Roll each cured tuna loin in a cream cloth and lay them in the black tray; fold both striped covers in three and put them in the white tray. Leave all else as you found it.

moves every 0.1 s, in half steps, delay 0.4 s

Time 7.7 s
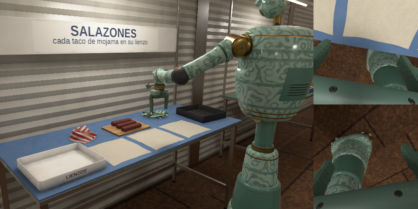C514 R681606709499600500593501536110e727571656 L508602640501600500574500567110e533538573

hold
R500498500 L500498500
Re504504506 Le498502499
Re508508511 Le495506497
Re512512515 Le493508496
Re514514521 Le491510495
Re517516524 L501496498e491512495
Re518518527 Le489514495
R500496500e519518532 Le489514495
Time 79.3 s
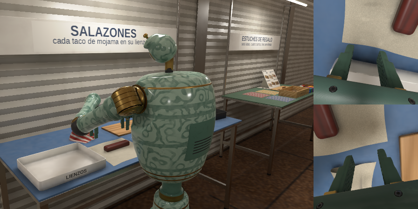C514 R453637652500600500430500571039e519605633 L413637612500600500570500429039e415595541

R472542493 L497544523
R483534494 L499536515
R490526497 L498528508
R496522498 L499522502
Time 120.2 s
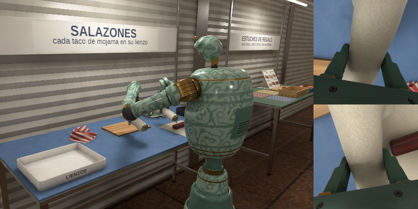C514 R518625711500600499579500561050e585599704 L468625655500600500421500439050e469589585

B500497500
B500495500
B500494499
B500493500
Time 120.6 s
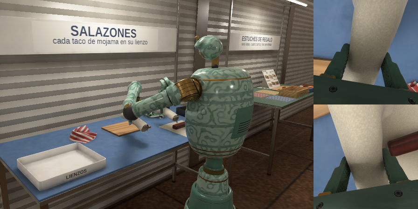C514 R519625712500600499579500561050e586599705 L469625656500600500421500439050e470589586

B500492500
B500491500
B500490500
B500490500
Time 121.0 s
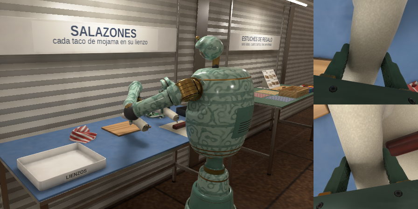C514 R521625713500600499579500561050e587599706 L471625658500600500421500439050e471590587

B500490500
B500490500
B500490500
B500491500
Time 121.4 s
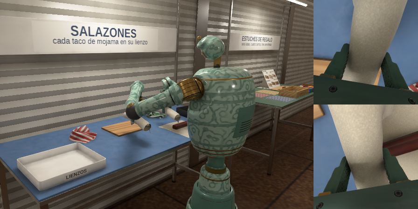C514 R524625716500600499579500561050e591599709 L474625660500600500421500439050e475590591

B500492500
B501494500
B501495500
B500496500
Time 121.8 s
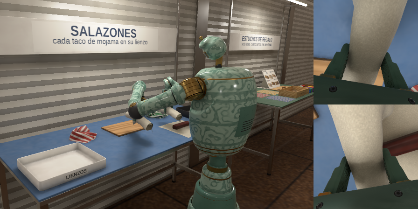C514 R527625719500600499579500561050e593599711 L476625663500600500421500439050e477590593

hold
hold
hold
B500499500
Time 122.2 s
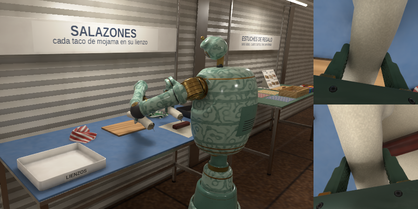C514 R528625721500600499579500561050e595599714 L478625665500600500421500439050e479589595

B500498500
B500497500
B500497500
B500497500
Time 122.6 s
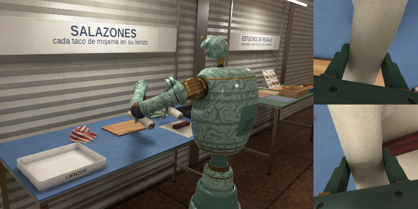C514 R529625721500600499579500561050e595599714 L479625665500600500421500439050e480589595

B500497500
B500496500
B500495500
B500494500
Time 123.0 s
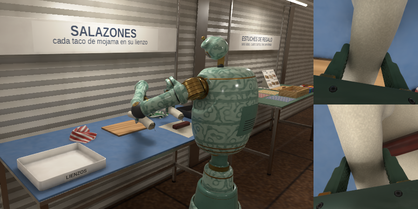C514 R530625722500600499579500561050e596599715 L480625666500600500421500439050e481590596

B500494499
B500494499
B500493500
B501492501
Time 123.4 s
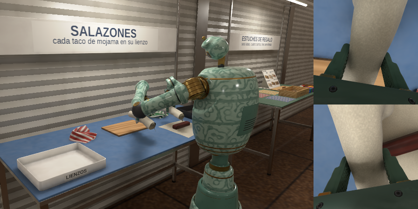C514 R531625723500600499579500561050e598599716 L481625668500600500421500439050e482590598

B501492500
B500492500
B500491500
B500490500
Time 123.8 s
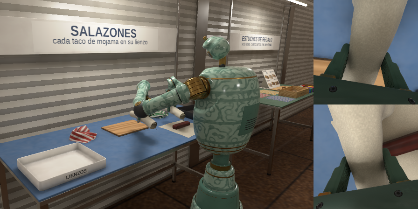C514 R533625725500600499579500561050e600599718 L483625669500600500420500439050e484590599

B500490500
B500490500
B500489500
B500489500
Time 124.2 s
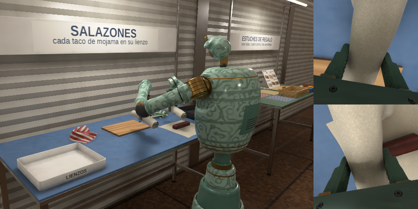C514 R535625728500600499579500561050e602599720 L485625672500600500420500439050e486590602

B500488500
B501488499
B501487500
B500487500
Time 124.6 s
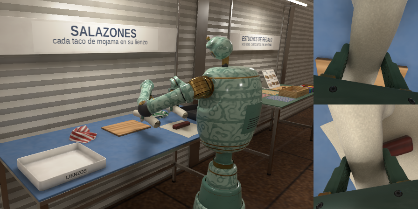C514 R539625731500600499579500561050e605599723 L489625675500600500420500439050e489590605

B500487500
B500487500
B500486500
B500485500
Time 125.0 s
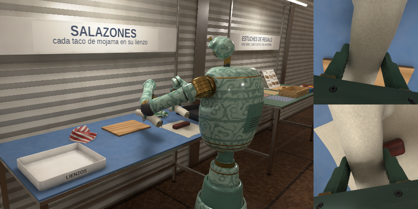C514 R543625735500600499579500561050e610599728 L493626680500600500420500439050e494590610

B500485500
B500485500
B501485499
B501485499
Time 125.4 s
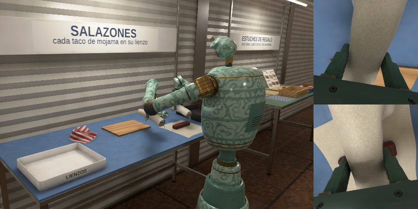C514 R547625739500600499579500561050e613599731 L497625683500600500420500439050e497589613

B500484500
B500484500
B500483500
B500483500
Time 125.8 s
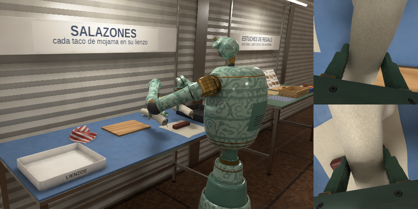C514 R552625743500600499579500561050e618599736 L501625688500600500420500439050e502590617

B501483500
B501483500
B500483500
B500483500
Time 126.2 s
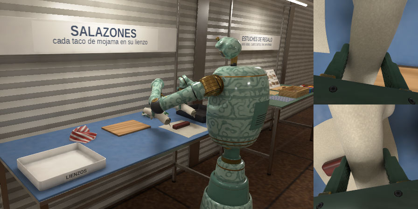C514 R557625748500600499579500561050e623599741 L506625692500600500420500440050e507589622

B500483500
B500482500
B501482500
B501482500
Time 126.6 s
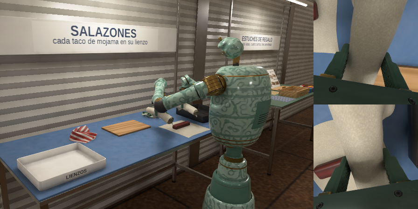C514 R562625754500600499579500561050e629599746 L511626698500600500420500440050e512590628

B500482499
B500482499
B500482500
B500482500
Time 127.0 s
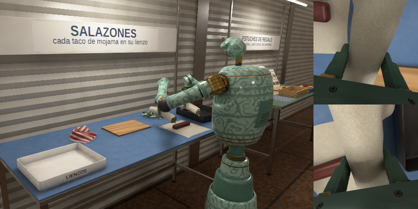C514 R567625759500600499579500561050e634599751 L517625703500600500420500440050e518590633

B501482500
B501482500
B500482500
B500482500
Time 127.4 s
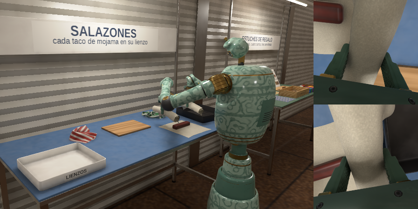C514 R573625764500600499580500561050e640599756 L523625709500600500420500440050e523589638

B500482500
B500482500
B501482500
B501483500
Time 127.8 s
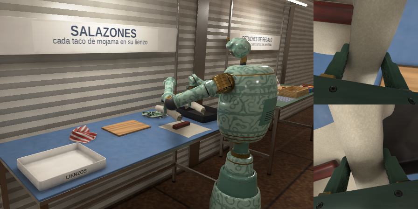C514 R579625770500600499580500561050e645599762 L528626714500600500420500440050e529590644

B500483500
B500483500
B500483500
B500483499
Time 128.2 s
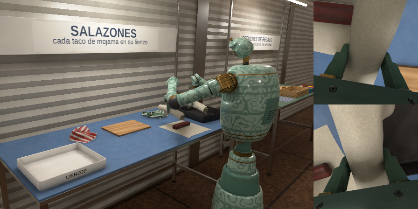C514 R585625775500600499580500561050e651599767 L534625720500600500420500440050e534590649

B500483499
B501483500
B501484500
B500484500
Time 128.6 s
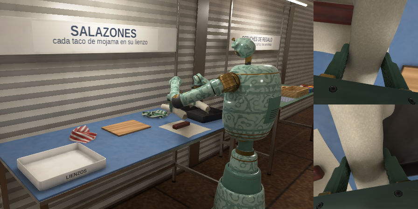C514 R590625780500600499580500561050e656599772 L539625725500600500420500440050e540589654

B500484500
B500484500
B500484500
B501485500
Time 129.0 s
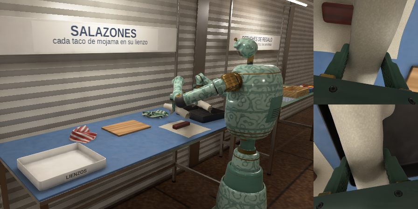C514 R595625786500600499580500560050e662599778 L545625730500600500420500440050e545589660

B501486500
B500486500
B500486500
B500486500
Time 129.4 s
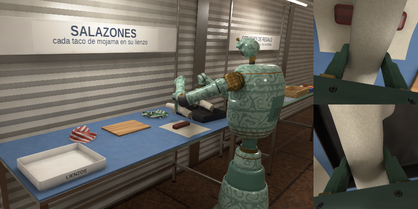C514 R600625790500600499580500560050e667599782 L550625735500600500420500440050e550589664

B500486500
B500487500
B501488500
B501488500
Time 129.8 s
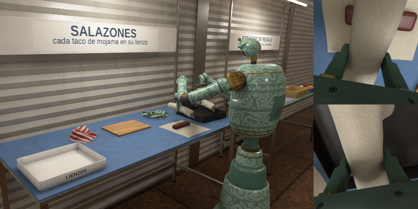C514 R605625794500600499580500560050e671599787 L554625739500600500420500440050e554590669

B500488500
B500488499
B500489499
B500490500
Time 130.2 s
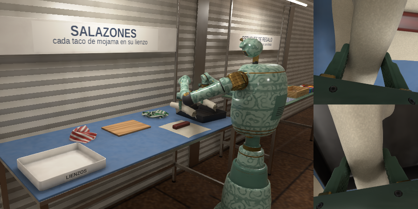C514 R609625799500600499580500560050e675599791 L558625743500600500420500440050e558590673

B500490500
B500491500
B500491500
B500492500
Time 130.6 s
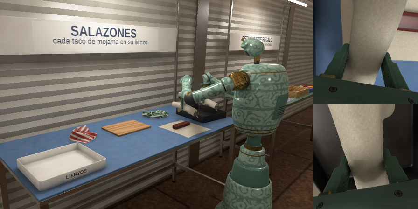C514 R613625802500600499580501560050e679599794 L562625747500600500420500440050e562589677

B500492500
B500492500
B501493500
B501494500
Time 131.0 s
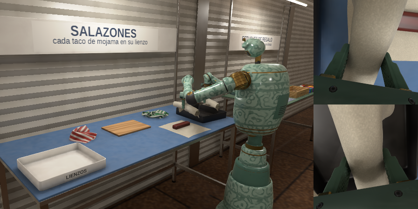C514 R615625805500600499580500560050e682599797 L565625749500600500420500440050e565590679

B500494500
B500494500
B500495500
B500496500
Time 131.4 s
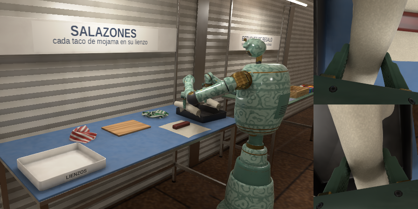C514 R618625807500600499580500560050e684599799 L567625752500600500420500440050e567590682

B500496500
B500497500
B500498500
B500498500
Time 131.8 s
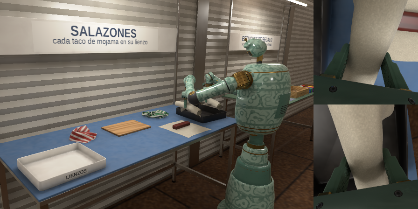C514 R620625809500600499580500560050e686599801 L569625754500600500420500440050e569589683

hold
B500499500
hold
hold
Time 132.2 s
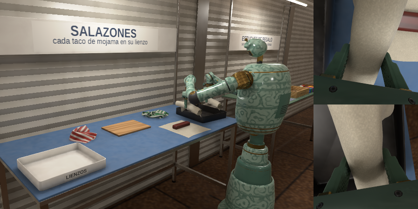C514 R621625810500600499580500560050e687599802 L570625754500600500420500440050e570590684

hold
hold
hold
hold
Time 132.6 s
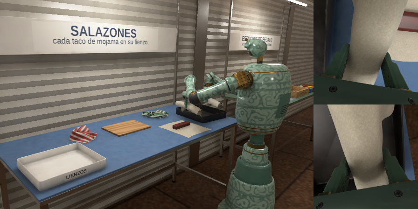C514 R621625810500600499580500560050e687599802 L570625755500600500420500440050e570590685

R474516502
R451534504502502501500
R450544501
R466544501
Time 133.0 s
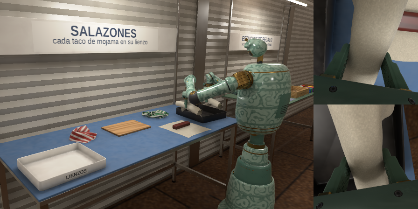C514 R621625810500600499580500560050e687599802 L570625755500600500420500440050e570590685

R485544499e479518453
R498544499e489522456
R501542498e492520462
R501538498
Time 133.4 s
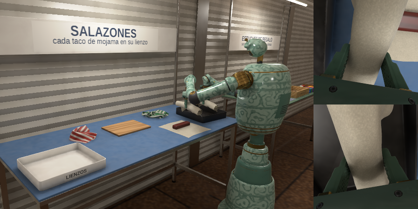C514 R613631811500600499580500560050e680600793 L570626755500600500420500440050e570589685

R504534500
R507530504
R509524505500500500500
R509518505
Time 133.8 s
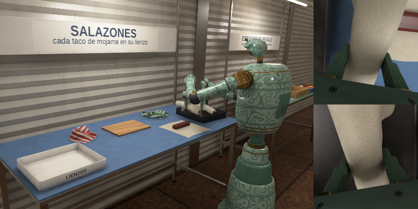C514 R611641811500600500580500560050e676604784 L570625755500600500420500440050e570589685

R512514506
R513510509
R513506509
R515504510
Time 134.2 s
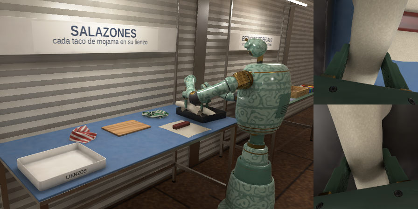C514 R612648812500600500580500560050e677607781 L570625755500600500420500440050e570589685

R515504510
R515504510
R515504510
R515502510
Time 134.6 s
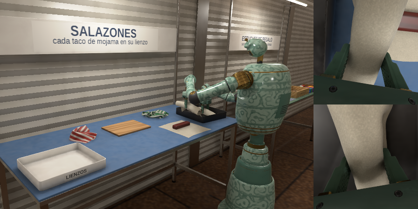C514 R614651814500600500580500560050e678608781 L570625755500600500420500440050e570589685

R514502507
R514502507
R513502509
R513502509
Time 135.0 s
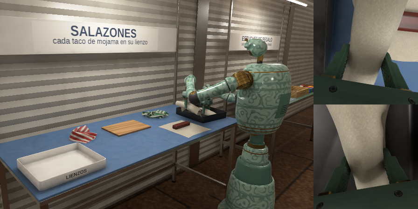C514 R617653816500600500580500560050e681610782 L570625755500600500420500440050e570589685

R509502505
hold
hold
R503502499500500500514
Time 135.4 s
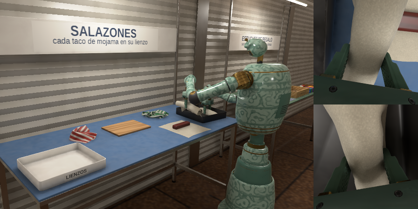C514 R620653818500600500580500560050e683611783 L570625755500600500420500440050e570589684

R503500499
hold
hold
hold
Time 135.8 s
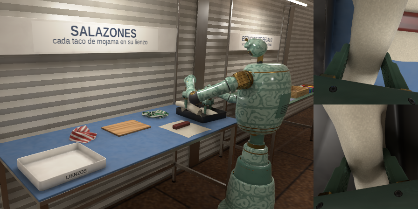C514 R621653818500600500580500560050e683612783 L570625755500600500420500440050e570590684

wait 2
R500494500
R500472500
R500450500
R501444498
R501448498
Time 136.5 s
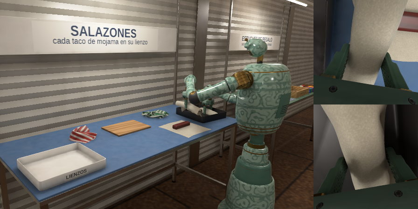C514 R621653818500600500580500560064e683612783 L570625755500600500420500440050e570589685

R500456500
R502464501500498500500
R508474502500486500500
R515482506498472499500e520490535
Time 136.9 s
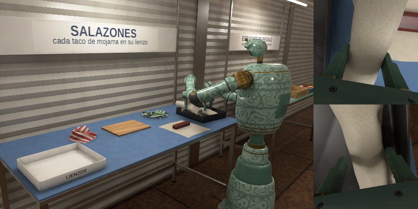C514 R621645818500600500580500560064e684610786 L570625755500600500420500440050e570589685

R526484511498466499500
R537486515500466500500
R549488518500464500500
R561490522500464500500
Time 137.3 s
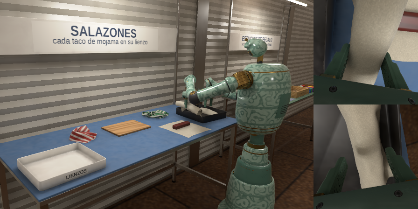C514 R622637819500600500578500563064e685607791 L570625755500600500420500440050e570589685

R568492526498466499500
R575492529498466499500
R581494535500464500500
R580496532500468500500
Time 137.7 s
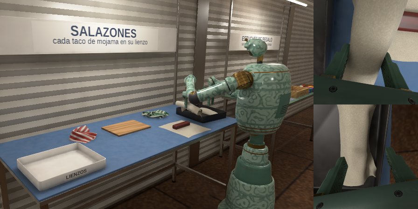C514 R629634822500600501559500581064e693607800 L570625755500600500420500440050e570590685

R553498520499480497500
hold
R500498500
R498498499500500500500
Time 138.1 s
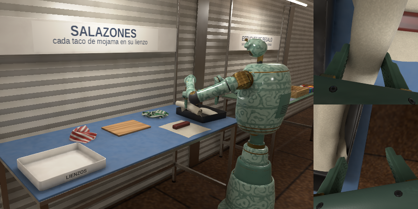C514 R644633828499600500536500593064e709607807 L570625755500600500420500440050e570590685

hold
hold
R501500498
hold
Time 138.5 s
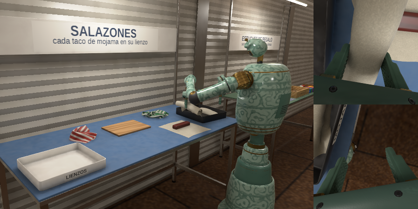C514 R651633831500600500527500596064e715606810 L570625755500600500420500440050e570590685

hold
L520496535
L539496572
L547498587
